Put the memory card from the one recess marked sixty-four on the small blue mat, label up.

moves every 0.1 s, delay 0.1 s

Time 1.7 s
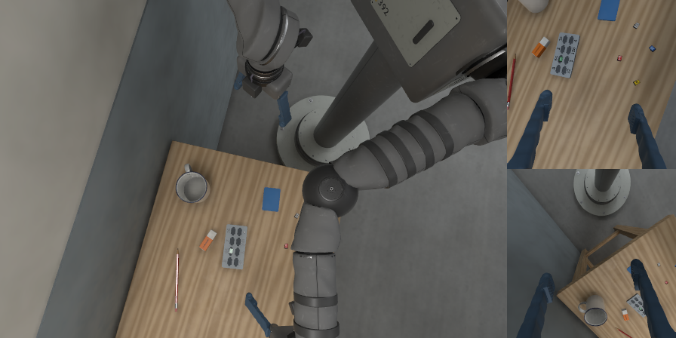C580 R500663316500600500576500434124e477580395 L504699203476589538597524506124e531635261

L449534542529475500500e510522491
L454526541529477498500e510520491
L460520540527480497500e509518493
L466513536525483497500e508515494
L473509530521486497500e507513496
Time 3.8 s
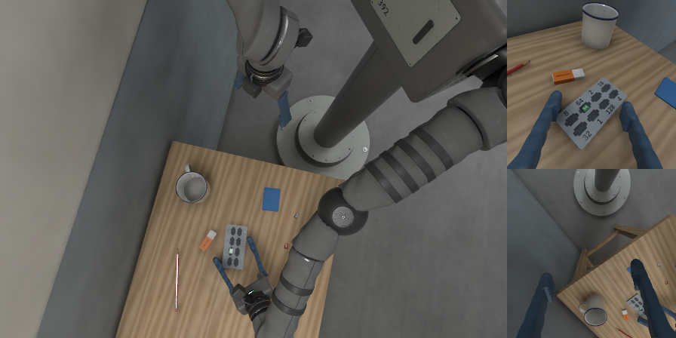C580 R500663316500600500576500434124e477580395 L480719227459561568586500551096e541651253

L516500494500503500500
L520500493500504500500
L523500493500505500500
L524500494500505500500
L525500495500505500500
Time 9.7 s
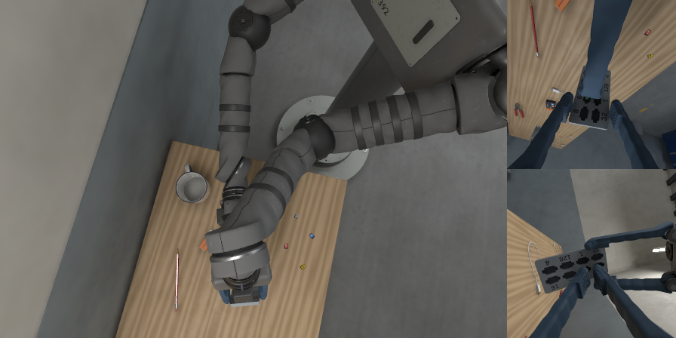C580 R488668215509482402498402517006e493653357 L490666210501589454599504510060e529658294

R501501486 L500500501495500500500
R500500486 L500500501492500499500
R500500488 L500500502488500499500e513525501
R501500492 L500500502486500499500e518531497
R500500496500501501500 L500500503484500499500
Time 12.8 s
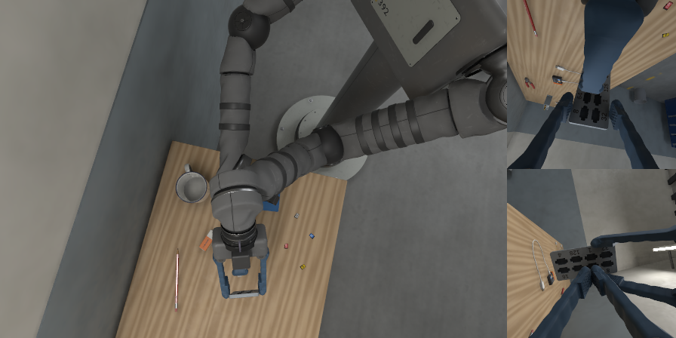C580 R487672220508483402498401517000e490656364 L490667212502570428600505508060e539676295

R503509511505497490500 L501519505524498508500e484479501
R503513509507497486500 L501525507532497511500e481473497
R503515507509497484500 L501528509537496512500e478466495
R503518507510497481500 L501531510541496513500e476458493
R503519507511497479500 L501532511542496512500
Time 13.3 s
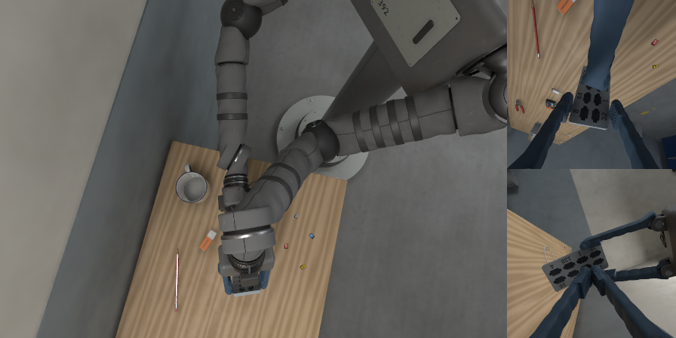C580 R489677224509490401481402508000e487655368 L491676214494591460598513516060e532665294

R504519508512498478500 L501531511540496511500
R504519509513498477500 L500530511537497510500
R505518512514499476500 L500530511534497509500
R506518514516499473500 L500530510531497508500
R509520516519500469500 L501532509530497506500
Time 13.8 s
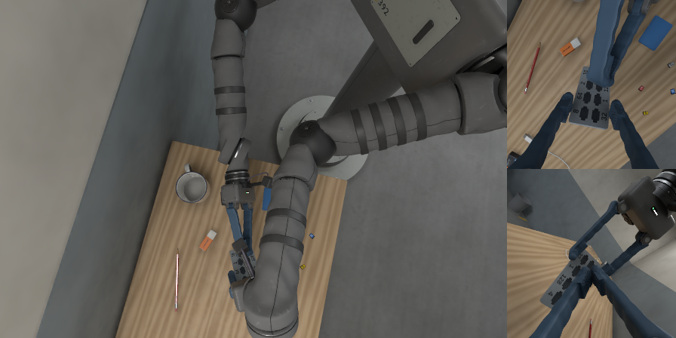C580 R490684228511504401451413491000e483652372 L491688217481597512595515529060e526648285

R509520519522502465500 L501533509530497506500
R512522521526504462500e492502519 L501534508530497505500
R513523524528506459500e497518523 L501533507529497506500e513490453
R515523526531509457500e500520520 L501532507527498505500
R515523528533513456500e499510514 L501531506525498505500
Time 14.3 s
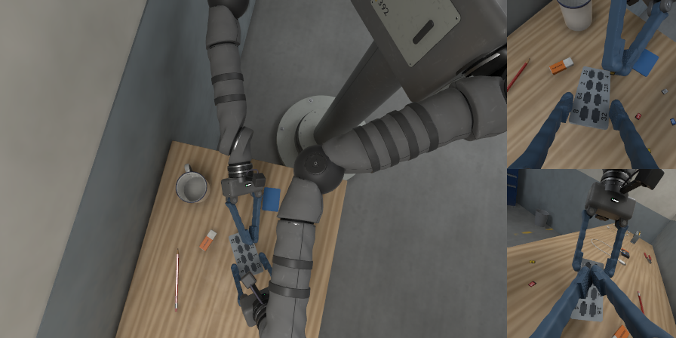C580 R494693236515530406415455473000e481654379 L492702221473583550592508538060e530643268

R516523529535517455500e497498506 L501528506522498504500
R515524531537521456500 L501525504519498503500
R515523531538524458500 L501519503515499503500
R516522530538526460500 L501513502511499502500
R516521528538528464500
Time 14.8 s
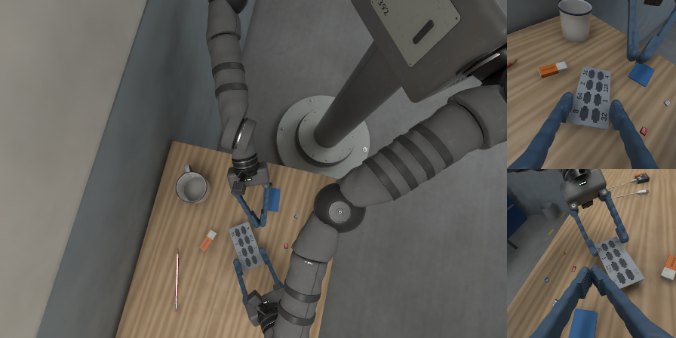C580 R500702248521561424403524493000e479652380 L492713223469564570592501540060e540647251

R515520528537529468500
R514518526535528473500 L500501500
R513516524532527477500
R511514520528524481500
R509511517524521485500
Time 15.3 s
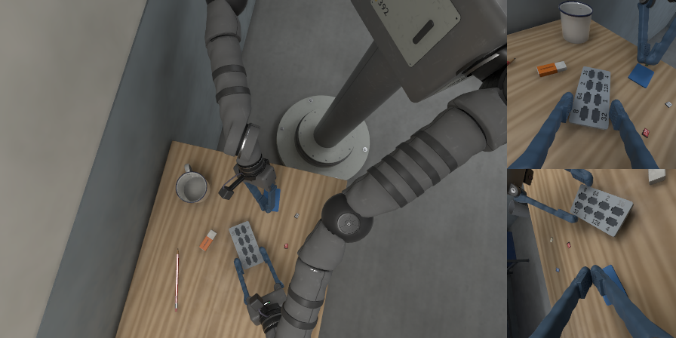C580 R506710258526582449428551547000e480646373 L492714223468561572591500541060e542648250

R507509513518516489500
R505506509513512493500
hold
R501501503
hold
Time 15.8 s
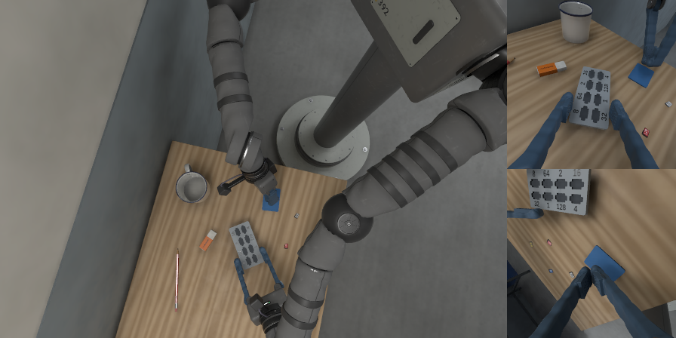C580 R508713262529588462446547569000e481644369 L492714223468561572591500541060e542648250

hold
hold
R500504500 L500503500
R500508499 L500506500
R501513499 L500510500
R501516499 L500512500
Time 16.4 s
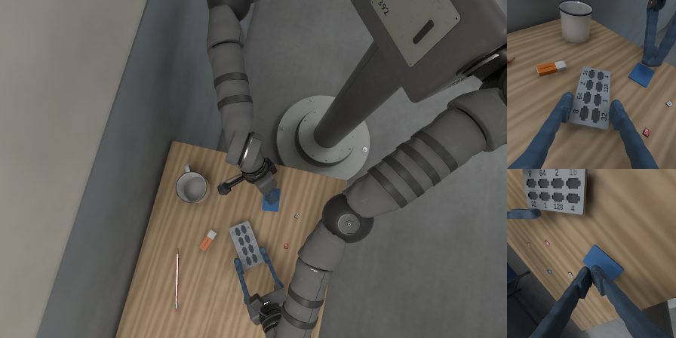C580 R508714263529588463446547570000e482646369 L492715223468561572591500541060e543649249

R501516499 L500512500
R501514499 L500510500
L500507500
R500504500
hold
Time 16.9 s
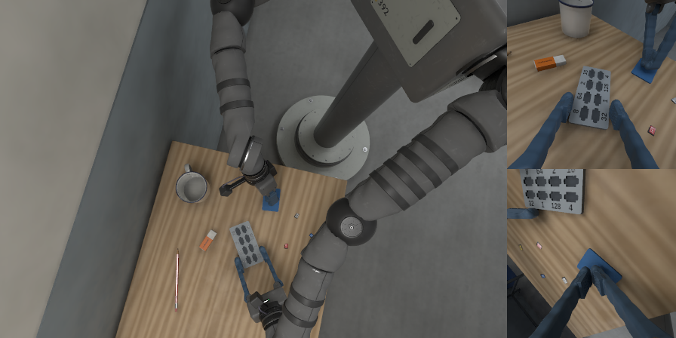C580 R509720262529588463446547570000e483648369 L492719223468561572591500541060e545652248

hold
L500500500
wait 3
R500500500500500500510 L500500500500500500535
hold
hold
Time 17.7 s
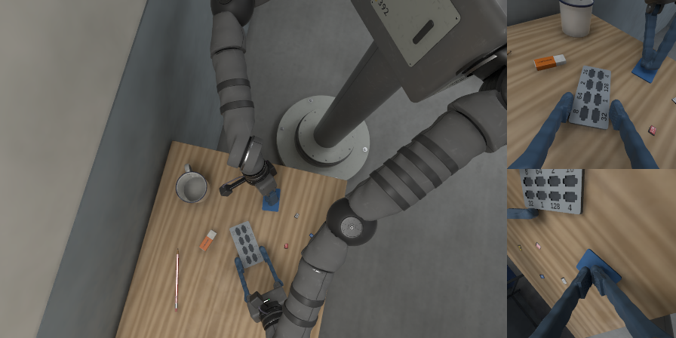C580 R509720262529588463446547570000e483648369 L492719223468561572591500541060e545652248

hold
R500500500500500500505
R499501501501500500494
hold
hold
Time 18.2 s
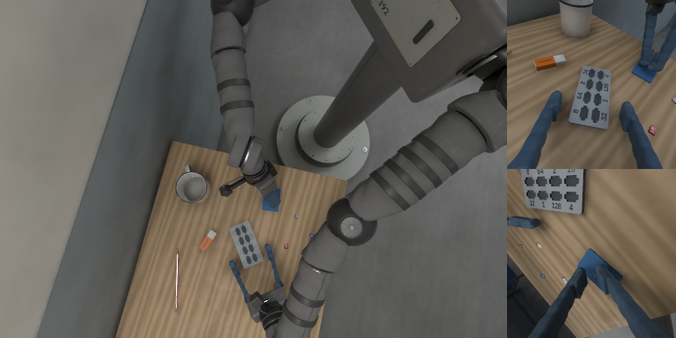C580 R509719262529588463446547570016e483648369 L492719223468561572591500541096e545652248

R500501500
hold
hold
R499500501 L499500496500498500500
R498500503 L498500492500495500500
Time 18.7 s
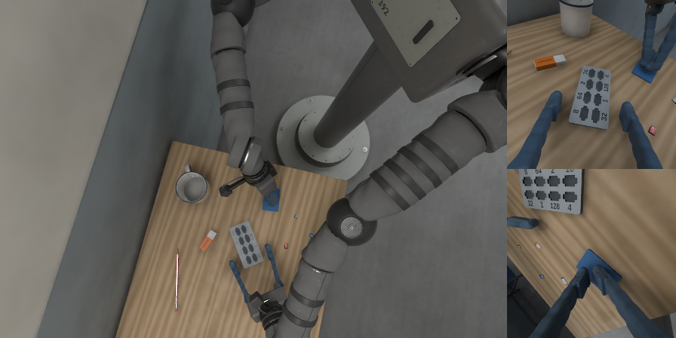C580 R509720262529588463446547570006e483648368 L492719223467561572591500541096e545652248

R496499505 L496500486500492500500
R494498508500500500540 L493500482500489500500
R491490511500500500540 L490499480500487500500
R488479515500500500540 L488499481500486500500
R484463520500500500540 L487499482500486501500
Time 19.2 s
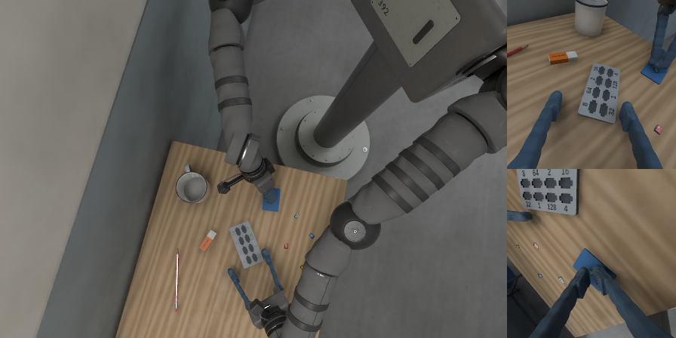C580 R507718265529588463446547570010e481646372 L490719217459561568585500552096e547652246

R483451523500500500540 L487500484500487501500
R483448521 L486500485500488500500
R487454518 L485500486500488500500
R491469512 L485500487500488500500
L485501488499490500500
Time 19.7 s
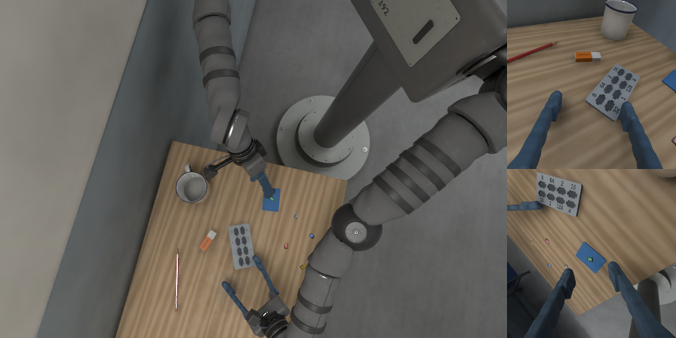C580 R500700273528588462446547570060e474636381 L484719211448561560575500566096e548653246

L488498492499493500500
R500498501 L493495496
R500499500 L498490498
L501485500500499500504
L505478497
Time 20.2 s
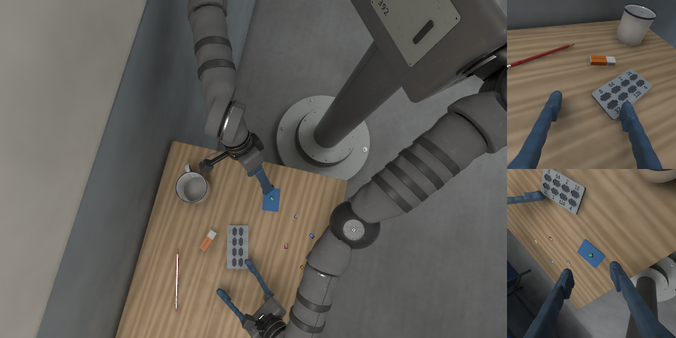C580 R500698274528588463446547570060e474635381 L481717208443561555569500572096e545652248

L509471493
L515464486
L519458480
L520460479
L518467481
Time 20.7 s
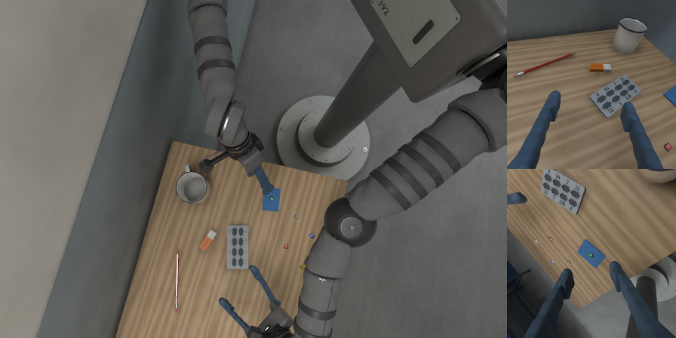C580 R500697274529588463446547570060e474635381 L486702203442561554569500572100e542642246

L512479488
L507489493
hold
L501498499
hold
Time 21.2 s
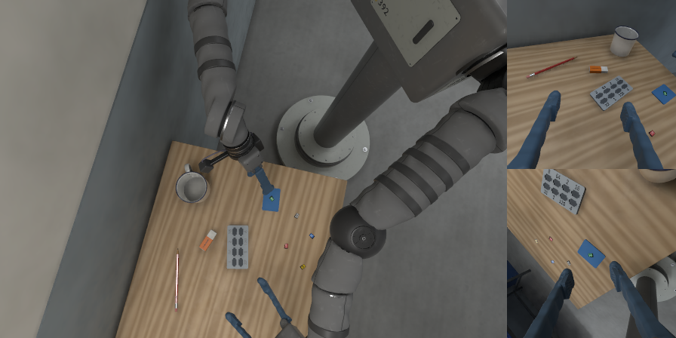C580 R500698274529588463446547570060e474635381 L490697200443561555569500572100e543638244

hold
hold
hold
hold
hold
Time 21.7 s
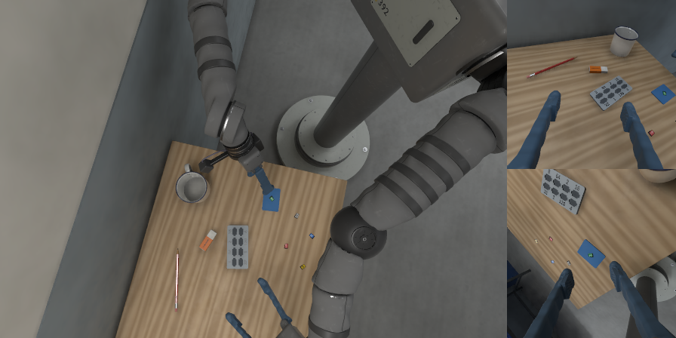C580 R500698274529588463446547570060e474635381 L490697200443561555569500572100e543638244

hold
hold
hold
hold
hold
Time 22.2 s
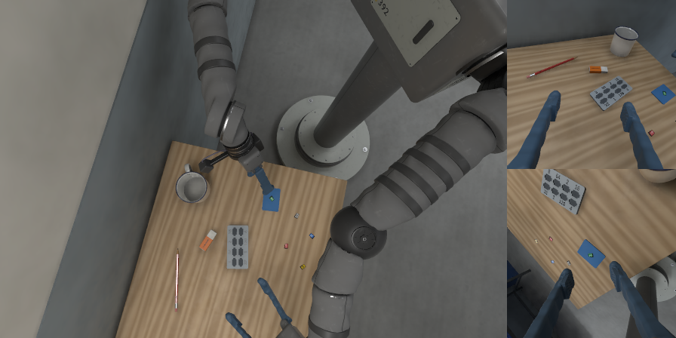C580 R500698274529588463446547570060e474635381 L490697200443561555569500572100e543638244

done
